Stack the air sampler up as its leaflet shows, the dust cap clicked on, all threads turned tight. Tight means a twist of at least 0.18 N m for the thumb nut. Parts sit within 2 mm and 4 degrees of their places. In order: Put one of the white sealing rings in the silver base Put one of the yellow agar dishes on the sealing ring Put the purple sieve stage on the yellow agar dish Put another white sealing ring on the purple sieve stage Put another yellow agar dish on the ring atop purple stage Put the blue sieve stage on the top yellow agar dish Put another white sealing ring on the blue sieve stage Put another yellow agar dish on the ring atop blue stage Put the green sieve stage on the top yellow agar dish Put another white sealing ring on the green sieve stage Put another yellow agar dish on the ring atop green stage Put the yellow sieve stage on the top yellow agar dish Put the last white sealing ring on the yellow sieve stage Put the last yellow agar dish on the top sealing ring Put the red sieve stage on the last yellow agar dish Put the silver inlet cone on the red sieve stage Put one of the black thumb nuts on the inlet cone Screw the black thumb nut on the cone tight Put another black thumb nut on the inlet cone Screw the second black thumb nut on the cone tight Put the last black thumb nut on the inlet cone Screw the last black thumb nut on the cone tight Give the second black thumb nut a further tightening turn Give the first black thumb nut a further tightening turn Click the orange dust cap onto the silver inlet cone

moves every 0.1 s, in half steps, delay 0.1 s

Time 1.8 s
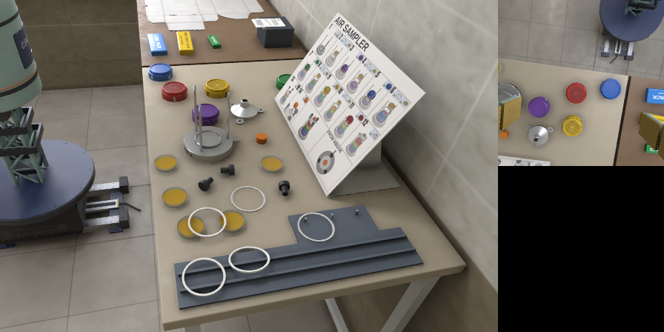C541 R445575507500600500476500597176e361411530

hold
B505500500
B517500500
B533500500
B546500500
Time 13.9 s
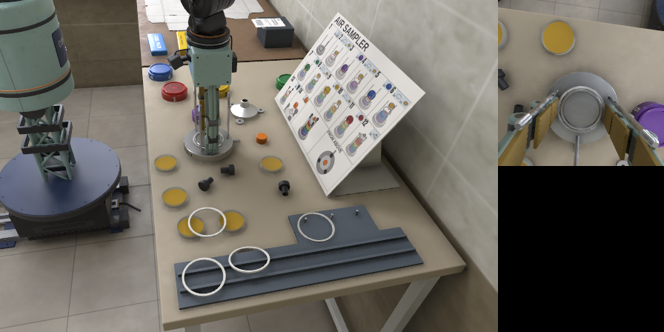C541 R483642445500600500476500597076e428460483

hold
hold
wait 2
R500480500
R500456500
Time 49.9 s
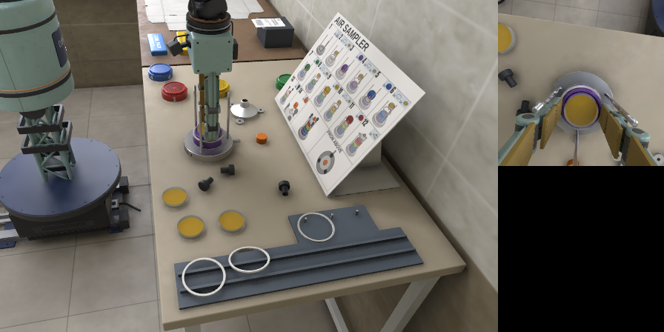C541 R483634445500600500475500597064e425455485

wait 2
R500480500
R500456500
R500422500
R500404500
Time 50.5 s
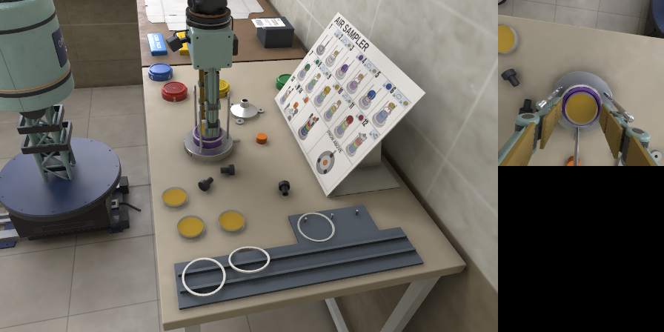C541 R483628445500600500475500597064e421450488

R499392502
R496392507
R485404527
R474420552
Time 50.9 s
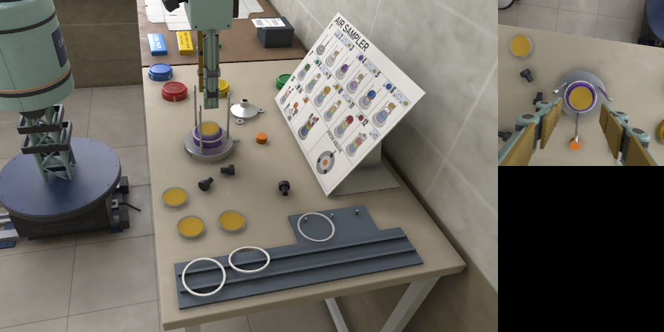C541 R482609445501600499475501597064e413440493

R460458577
R454492589501500502530
R449520596
R449526596
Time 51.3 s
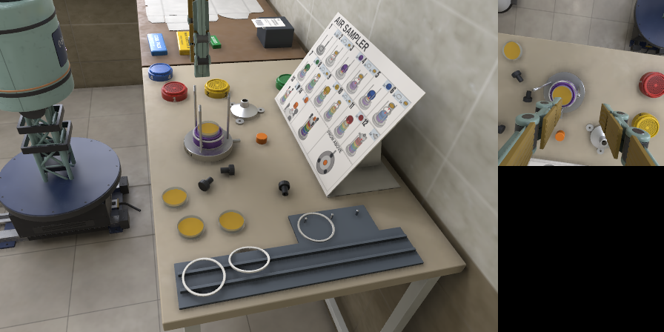C541 R475599459501600499476501597064e405429504

R449532595
R449532595
R449532595
R451530594
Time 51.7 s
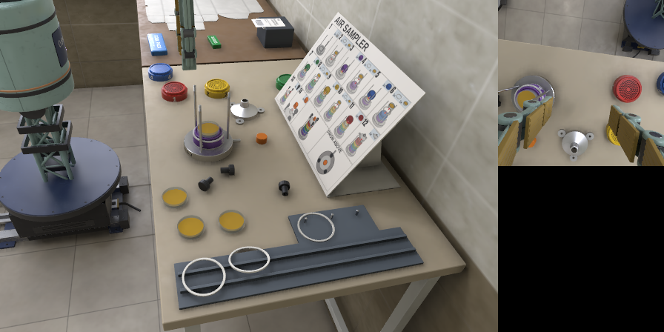C541 R464606481501600498476502597094e403424515

R449530595
R449530596
R451532594
R451530594
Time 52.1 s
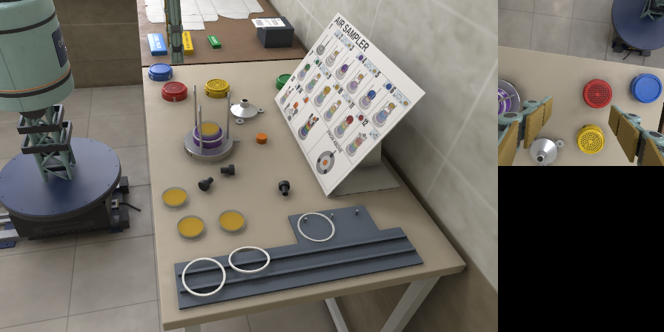C541 R455611498501600498476502597094e403422521

R449532595
R451534594
R454544589
R458556582
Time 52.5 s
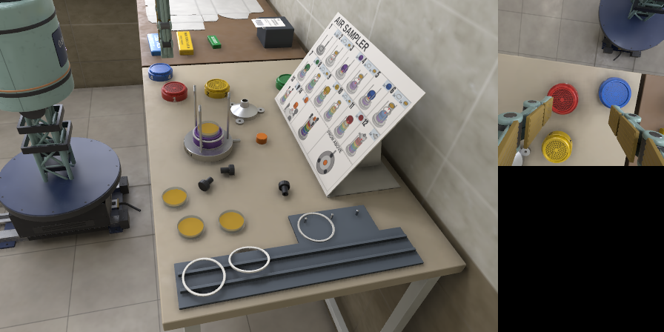C541 R445618518501600498475502597094e406422531

R465572565
R474584547
R485576525
R493556511
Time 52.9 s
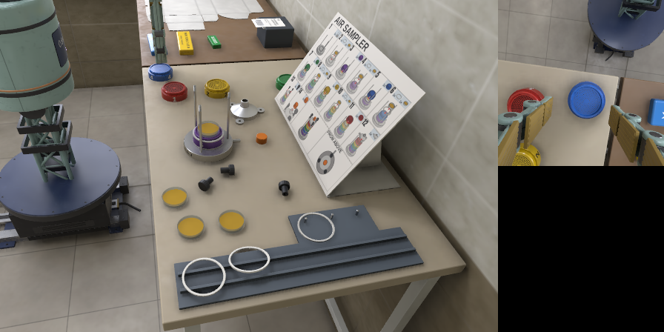C541 R437631532501600499475501597094e419430536

R497528503
R498512501
R498502501
R500500500500500500500
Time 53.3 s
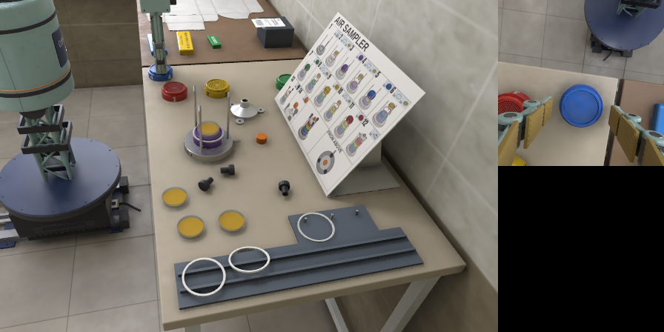C541 R436638533500600500476500597094e427436535

hold
R500502500
R500514500
R500526500
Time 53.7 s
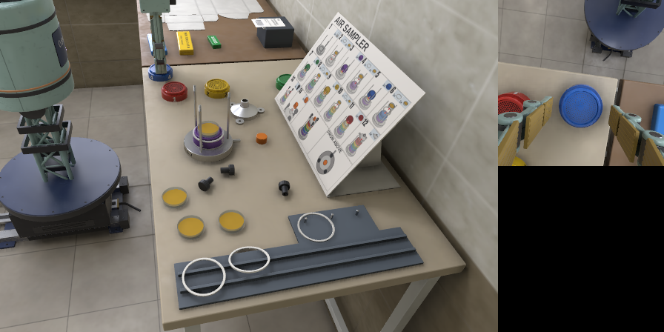C541 R436639533500600500476500597094e428437535

R502530499
R500526500
R500516500
R500510500
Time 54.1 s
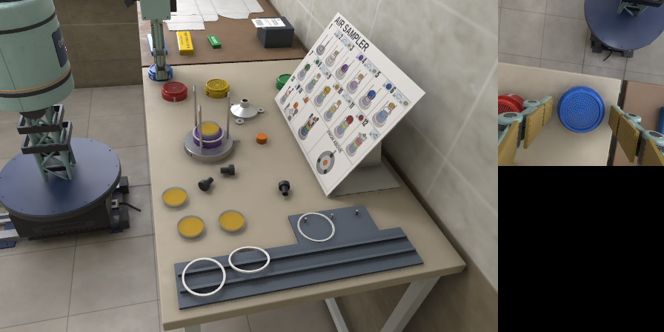C541 R437644533500600500475500597094e432441534

R500508500
R500508500
hold
hold
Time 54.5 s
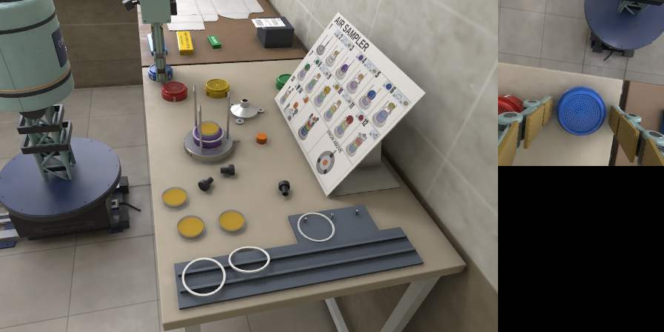C541 R437646533500600500475500597094e434444533

R500498500500500500478
hold
R500500500
hold
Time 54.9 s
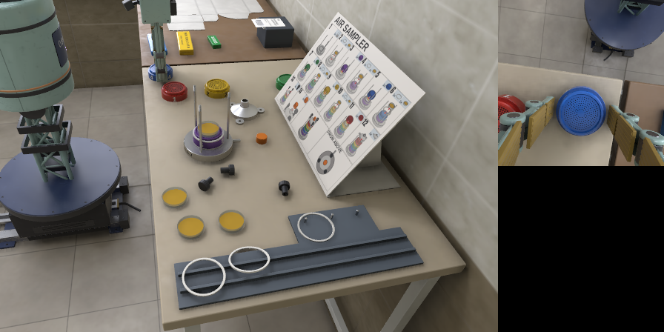C541 R437646533500600500475500597077e434443533

hold
hold
R500500500500500500494
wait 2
R500478500
R501452498
R505420488
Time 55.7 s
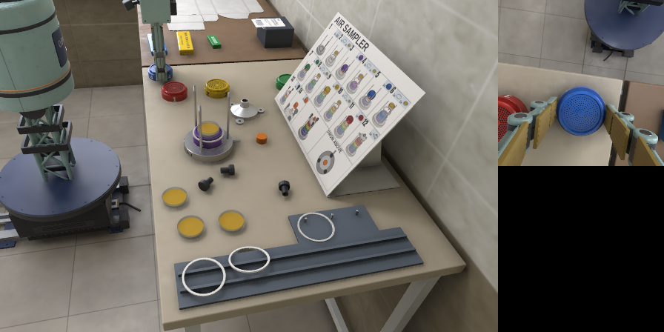C541 R437643533500600500475500597077e430439534

R515402473
R525400451
R534414433
R544434416
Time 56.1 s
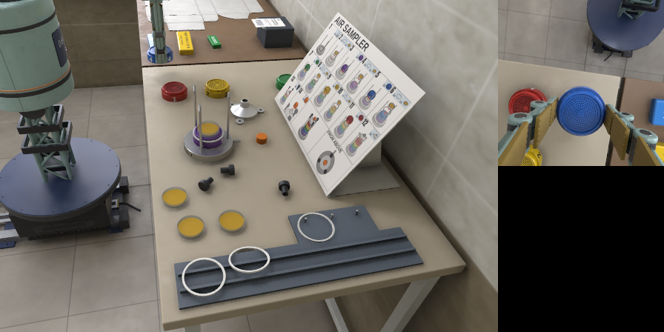C541 R440624526500600500475500597077e410424532

R550446408
R552456401
R551458399
R551458399
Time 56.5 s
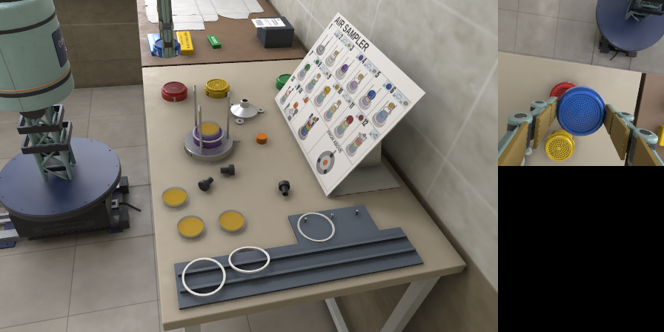C541 R449614510499600502475498597077e404422525

R552458401
R552458401
R552458401
R552458401
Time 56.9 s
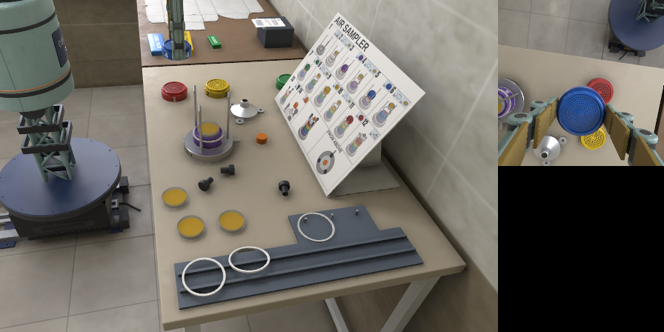C541 R460604488499600502475498597077e401423515

R552460401
R552460401
R552462401
R553474399
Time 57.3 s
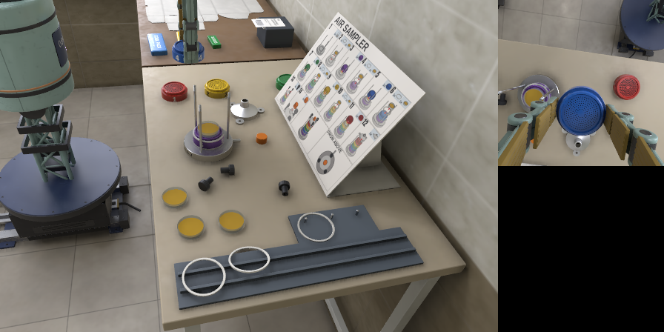C541 R470596470499600502475498597077e401425509

R552498401
R545536413
R536574433
R522604460
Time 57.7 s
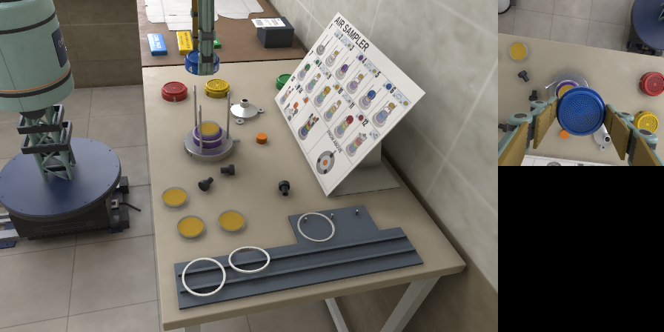C541 R481597449499600502475498597077e410436495

R509616483
R501618498
R501612502
R499590502
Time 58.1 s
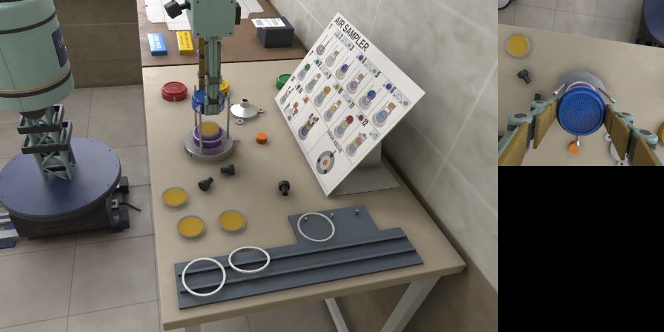C541 R483620444499600501475499597077e420449488

R499562502
R499530502
hold
hold
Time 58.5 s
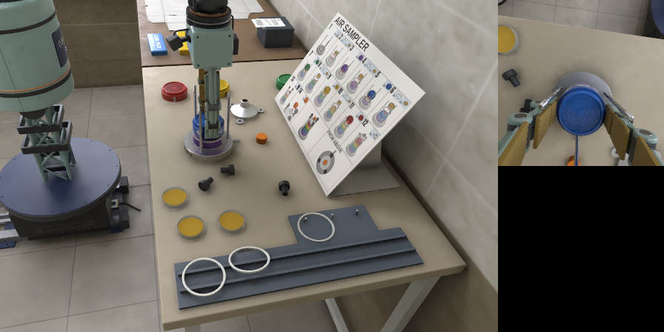C541 R483631445500600500475500597077e423453486

hold
R500504500
R498508501
R500510500
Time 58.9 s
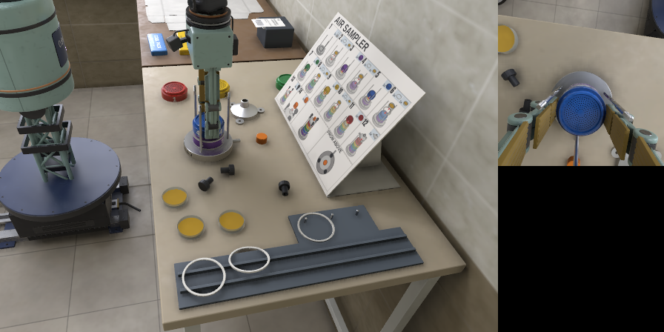C541 R483632445500600500475500597077e424454486

R500510500
R500510500
R500508500
hold
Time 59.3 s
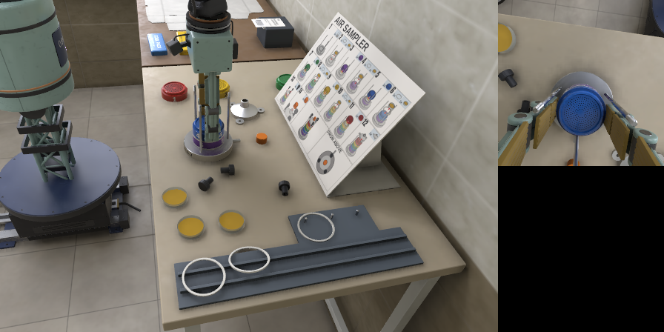C541 R483634445500600500475500597077e425455485

hold
R500502500500500500511
hold
hold
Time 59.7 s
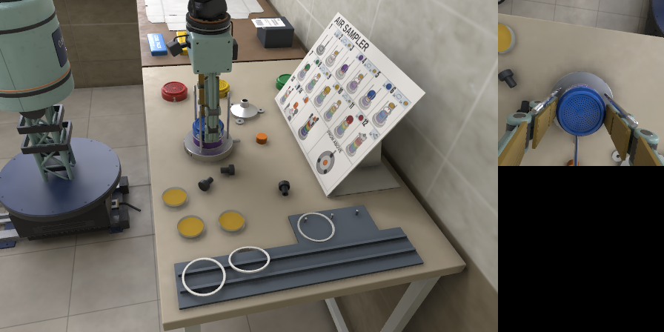C541 R483634445500600500475500597088e425455485

R500500500
hold
hold
R500478500
R500450500
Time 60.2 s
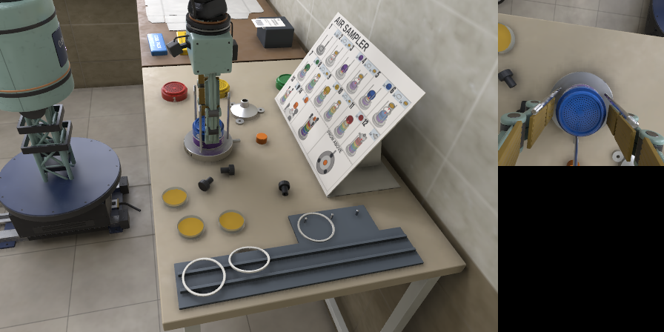C541 R483633445500600500475500597088e424454485

R500416500
R500398500
R505388496
R513390488500504500500
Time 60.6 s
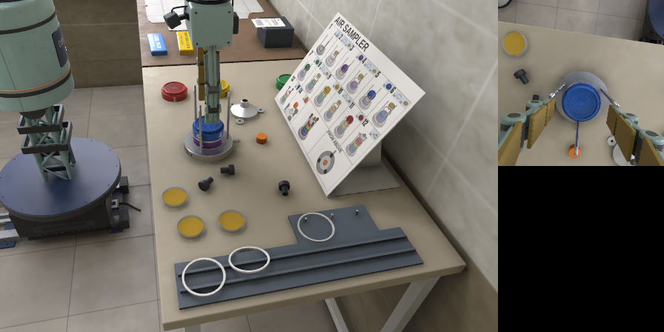C541 R483613445501600499475501597088e416443491

R533422465502510499500
R552460445502516501497
R570504427502520501500
R578530420499522498497
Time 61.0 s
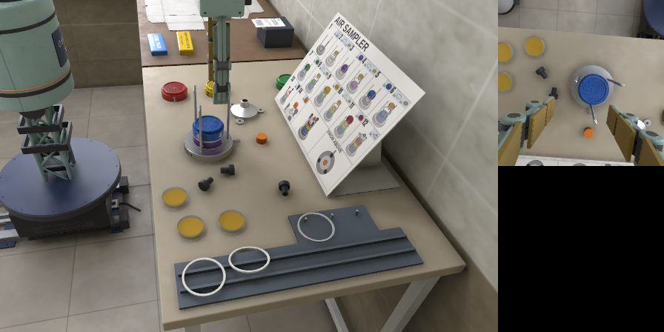C541 R492603435500600501485499599085e417445488

R578540418499522496500
R579542416498522494500
R579540416496522495500
R580542418496522495500
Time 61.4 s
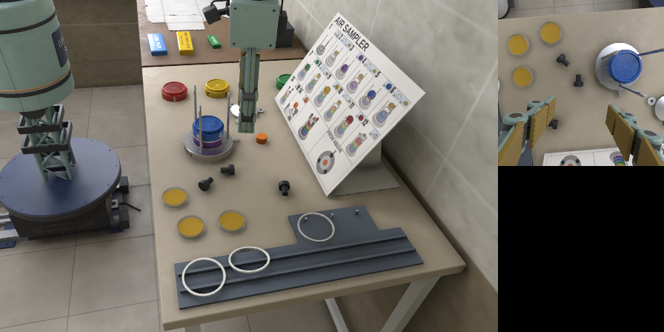C541 R508610418501600502501498600085e427463477

R580542420496522493500
R580544418496522493500
R579542416496522493500
R578544418496522493500
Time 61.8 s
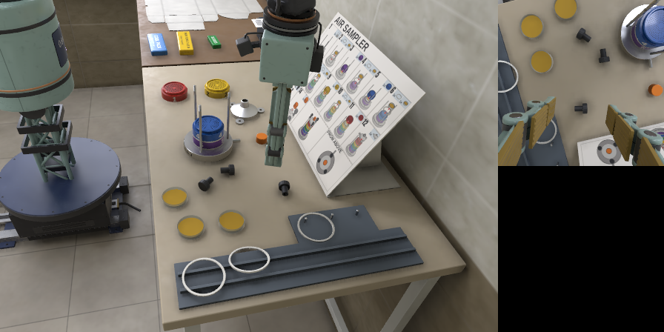C541 R522616404502600501515499599085e434480470

R571542424496520493500
R565538431494518493500
R557542439494516495500
R548550452496514495500
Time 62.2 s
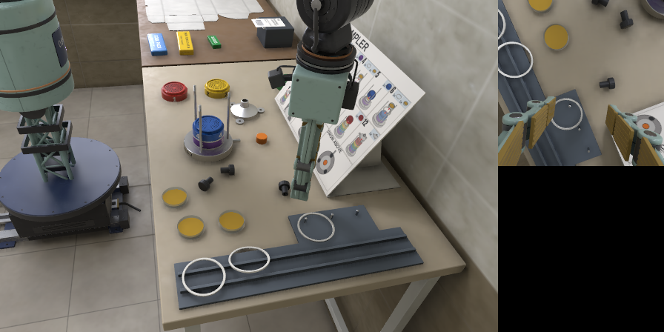C541 R537624388503600500529499596085e444513460

R540560459496512495500
R530560468496508495500
R521558479497504497500
R511548488
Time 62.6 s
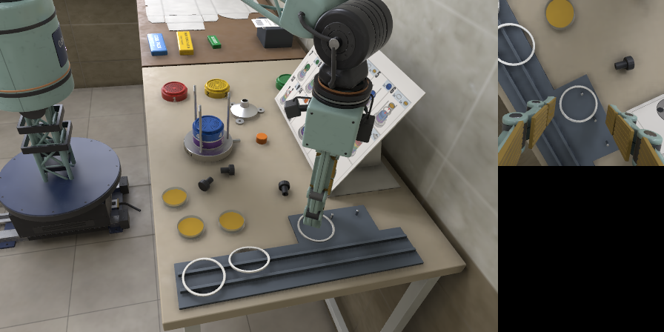C541 R543635382505600499535499594085e448537456

R505528494
R503508497
hold
hold
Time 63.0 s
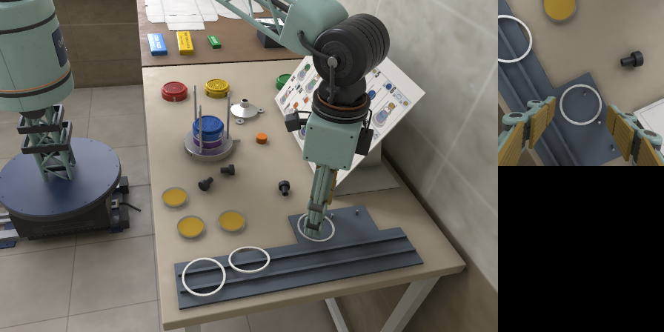C541 R544639381505600498535500594085e448540456

R500514500
R502526499
R502534499500502500500
R502528499
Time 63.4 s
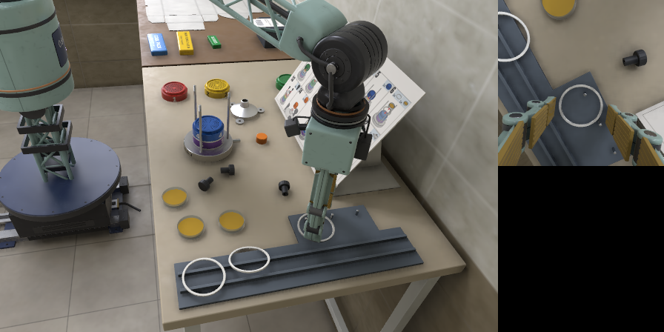C541 R544642381505600498535500594085e448541456

R499518498
R499512498
R500506500
R502504499
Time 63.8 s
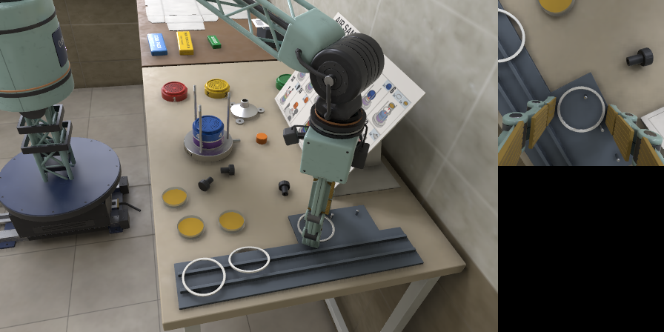C541 R544646381505600498536500593085e448544456

hold
hold
R500504500
hold
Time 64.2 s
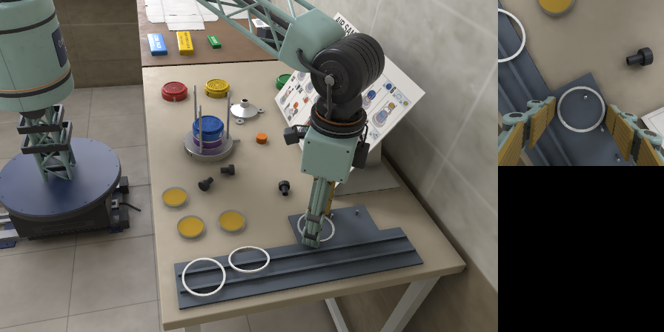C541 R544646381505600498536500593085e448544456

R500504500499498498490
R500504500500498500488
R500504500502500499500
hold
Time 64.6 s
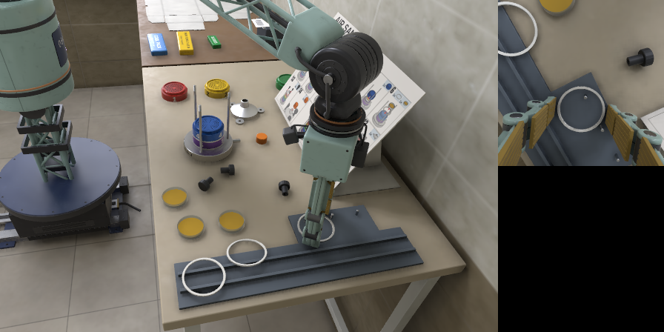C541 R544646381505600498535500594077e448544456

hold
hold
hold
hold
R500502500
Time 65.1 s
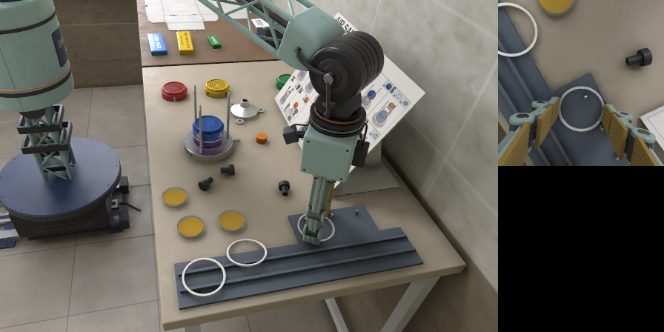C541 R544645381506600498536500593073e448543455

hold
hold
hold
R500500500
hold
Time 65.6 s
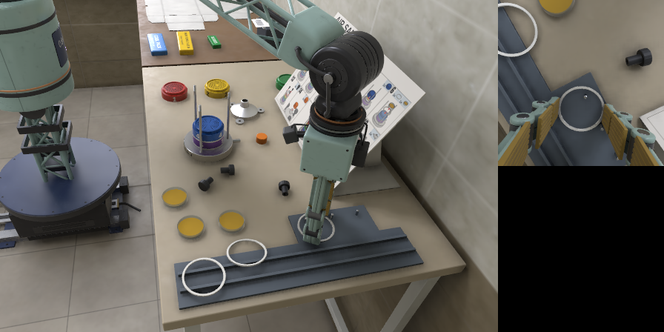C541 R544645381506600498536500593073e448543456

hold
hold
R500500500500500500513
hold
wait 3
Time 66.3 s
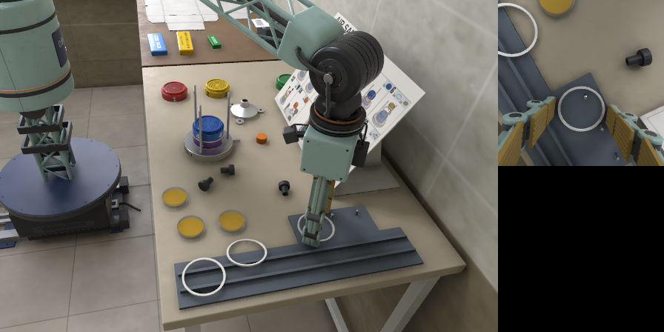C541 R544645381506600498536500593086e448543455

hold
R500498500
R500490500
R500478500
R500470500
R500470500
